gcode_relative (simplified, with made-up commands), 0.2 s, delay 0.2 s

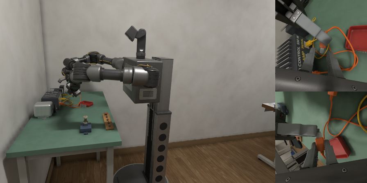R 504 -307 965, -29 63 -72, 36 -63 -69, 17. L 525 -274 961, 17 -78 -60, -65 37 -67, 28. Base. Camera 434 1203 1362, -29 -93 -25, -96 28 5

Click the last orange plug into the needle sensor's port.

T1 G91 G1 X-2.2 Y-37.2 Z-4.5 A-3.4 B-3.3 C-3.7 S0.0
T2 G91 G1 X3.7 Y26.0 Z34.8 A-0.1 B0.0 C-0.4 S67.8
